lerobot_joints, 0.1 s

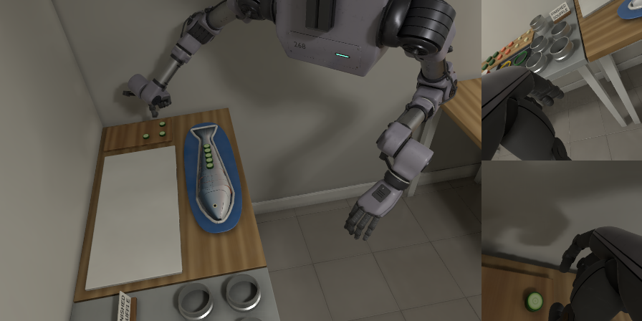R joints -30 58 70 47 -82 148, 85 -734 83, 0 1 -100, -94 -34 0, 23, tips 15 20 108, 23 73 110, 5 43 74, -11 40 66, -27 38 60. L joints -45 5 139 19 -60 -26, 219 235 149, 0 0 -100, -90 44 0, 96, tips 15 12 123, 26 -105 124, 5 -106 125, -16 -106 122, -40 -102 103. Torso joints 710. Base. Camera 933 401 1027, -56 -47 -68, -59 81 -8
{"right_j1.pos": -29.9, "right_j2.pos": 58.2, "right_j3.pos": 70.4, "right_j4.pos": 47.1, "right_j5.pos": -81.9, "right_j6.pos": 148.2, "right_grip.pos": 24, "right_thumb_x.pos": 15.3, "right_thumb_y.pos": 19.8, "right_thumb_z.pos": 108.3, "right_index_x.pos": 23.3, "right_index_y.pos": 73.2, "right_index_z.pos": 110.0, "right_middle_x.pos": 5.0, "right_middle_y.pos": 43.2, "right_middle_z.pos": 74.4, "right_ring_x.pos": -11.3, "right_ring_y.pos": 40.4, "right_ring_z.pos": 65.8, "right_little_x.pos": -27.0, "right_little_y.pos": 37.5, "right_little_z.pos": 59.6, "left_j1.pos": -45.4, "left_j2.pos": 4.7, "left_j3.pos": 139.4, "left_j4.pos": 18.5, "left_j5.pos": -59.9, "left_j6.pos": -25.8, "left_grip.pos": 100, "left_thumb_x.pos": 15.0, "left_thumb_y.pos": 12.0, "left_thumb_z.pos": 123.1, "left_index_x.pos": 25.9, "left_index_y.pos": -105.4, "left_index_z.pos": 124.4, "left_middle_x.pos": 5.0, "left_middle_y.pos": -106.2, "left_middle_z.pos": 125.3, "left_ring_x.pos": -16.1, "left_ring_y.pos": -106.3, "left_ring_z.pos": 121.7, "left_little_x.pos": -39.7, "left_little_y.pos": -102.0, "left_little_z.pos": 103.2, "t1.pos": 709.7, "forward.pos": 0.0, "left.pos": 0.0, "turn_left.pos": 0.0}

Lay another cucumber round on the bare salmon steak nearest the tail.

{"right_j1.pos": -19.8, "right_j2.pos": 50.1, "right_j3.pos": 59.3, "right_j4.pos": 36.8, "right_j5.pos": -80.3, "right_j6.pos": 141.8, "right_grip.pos": 25, "right_thumb_x.pos": 15.3, "right_thumb_y.pos": 19.9, "right_thumb_z.pos": 108.3, "right_index_x.pos": 23.5, "right_index_y.pos": 73.2, "right_index_z.pos": 109.9, "right_middle_x.pos": 5.0, "right_middle_y.pos": 43.3, "right_middle_z.pos": 73.7, "right_ring_x.pos": -11.5, "right_ring_y.pos": 40.2, "right_ring_z.pos": 65.3, "right_little_x.pos": -27.3, "right_little_y.pos": 37.5, "right_little_z.pos": 59.0, "left_j1.pos": -45.4, "left_j2.pos": 4.8, "left_j3.pos": 139.4, "left_j4.pos": 18.6, "left_j5.pos": -59.9, "left_j6.pos": -25.8, "left_grip.pos": 100, "left_thumb_x.pos": 15.0, "left_thumb_y.pos": 11.9, "left_thumb_z.pos": 123.1, "left_index_x.pos": 25.9, "left_index_y.pos": -105.4, "left_index_z.pos": 124.4, "left_middle_x.pos": 5.0, "left_middle_y.pos": -106.2, "left_middle_z.pos": 125.3, "left_ring_x.pos": -16.1, "left_ring_y.pos": -106.3, "left_ring_z.pos": 121.7, "left_little_x.pos": -39.7, "left_little_y.pos": -102.0, "left_little_z.pos": 103.2, "t1.pos": 709.7, "forward.pos": -0.1, "left.pos": -0.2, "turn_left.pos": 0.0}
